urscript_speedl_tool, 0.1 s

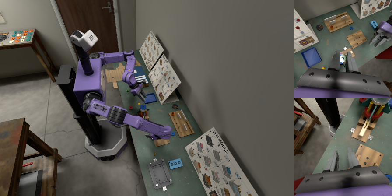R 55 1047 503, -46 83 33, 59 0 81, 31. L 14 909 731, 55 81 -21, -36 0 -93, 21. Base. Camera 1171, 3 78 63, 100 -4 0

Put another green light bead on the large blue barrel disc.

speedl(in_tool([0.000, 0.000, 0.000, 0.00, 0.00, 0.00]), a=5) # right
rq_move(172) # right
speedl(in_tool([-0.040, 0.000, 0.059, 0.00, 0.00, 0.00]), a=5) # left
rq_move(254) # left
set_base([0.000, 0.000, 0.00])
